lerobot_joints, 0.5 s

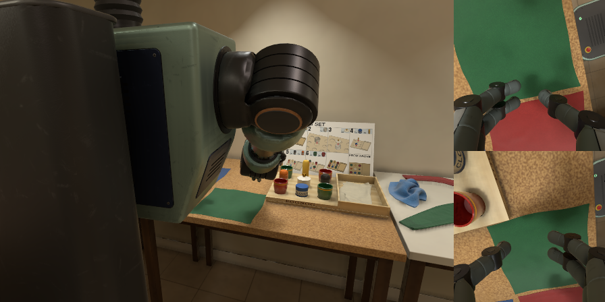R joints 48 -13 60 -7 -107 -157, 637 -113 136, 2 4 -100, -96 27 -1, 45, tips 0 -31 145, 12 30 147, -12 30 146. L joints 50 -13 52 1 -106 -12, 628 87 121, -7 -14 -99, -93 37 1, 21, tips 0 20 146, 12 -19 147, -12 -19 147. Torso joints 737. Base. Camera -313 -274 510, 92 28 -28, 29 -96 -2
{"right_j1.pos": 48.2, "right_j2.pos": -13.1, "right_j3.pos": 59.5, "right_j4.pos": -7.0, "right_j5.pos": -106.9, "right_j6.pos": -156.9, "right_grip.pos": 35, "right_thumb_x.pos": 0.0, "right_thumb_y.pos": -31.4, "right_thumb_z.pos": 145.4, "right_index_x.pos": 11.5, "right_index_y.pos": 30.2, "right_index_z.pos": 146.5, "right_middle_x.pos": -11.5, "right_middle_y.pos": 30.2, "right_middle_z.pos": 146.4, "left_j1.pos": 50.4, "left_j2.pos": -12.6, "left_j3.pos": 52.5, "left_j4.pos": 0.9, "left_j5.pos": -105.9, "left_j6.pos": -11.6, "left_grip.pos": 17, "left_thumb_x.pos": 0.0, "left_thumb_y.pos": 20.0, "left_thumb_z.pos": 145.9, "left_index_x.pos": 11.5, "left_index_y.pos": -18.6, "left_index_z.pos": 147.1, "left_middle_x.pos": -11.5, "left_middle_y.pos": -18.5, "left_middle_z.pos": 147.2, "t1.pos": 737.5, "forward.pos": 0.0, "left.pos": 0.0, "turn_left.pos": 0.0}

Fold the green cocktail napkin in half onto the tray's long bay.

{"right_j1.pos": 44.9, "right_j2.pos": -14.7, "right_j3.pos": 53.5, "right_j4.pos": -10.0, "right_j5.pos": -99.1, "right_j6.pos": -165.9, "right_grip.pos": 36, "right_thumb_x.pos": 0.0, "right_thumb_y.pos": -31.1, "right_thumb_z.pos": 145.3, "right_index_x.pos": 11.5, "right_index_y.pos": 30.7, "right_index_z.pos": 146.5, "right_middle_x.pos": -11.5, "right_middle_y.pos": 29.9, "right_middle_z.pos": 146.3, "left_j1.pos": 48.6, "left_j2.pos": -14.0, "left_j3.pos": 46.8, "left_j4.pos": -8.3, "left_j5.pos": -96.4, "left_j6.pos": 3.7, "left_grip.pos": 36, "left_thumb_x.pos": 0.0, "left_thumb_y.pos": 31.1, "left_thumb_z.pos": 145.7, "left_index_x.pos": 11.5, "left_index_y.pos": -30.8, "left_index_z.pos": 146.9, "left_middle_x.pos": -11.5, "left_middle_y.pos": -30.7, "left_middle_z.pos": 147.0, "t1.pos": 737.5, "forward.pos": 0.0, "left.pos": 0.0, "turn_left.pos": 0.0}
